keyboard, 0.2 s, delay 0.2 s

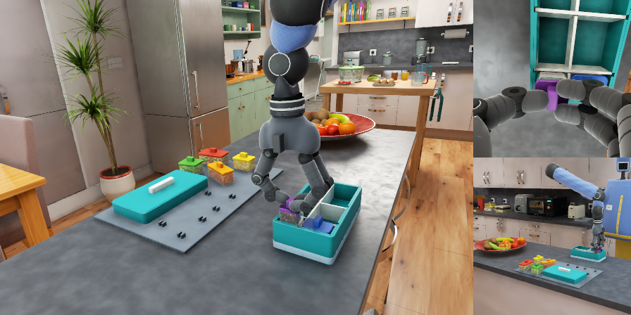R 88 297 530, 3 100 -3, 84 -4 -54, 6, tips 0 -15 157, 15 14 159, -15 13 159. Base. Camera 387, -2 34 94, 100 6 0

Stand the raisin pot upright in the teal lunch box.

> f5 w1 x6
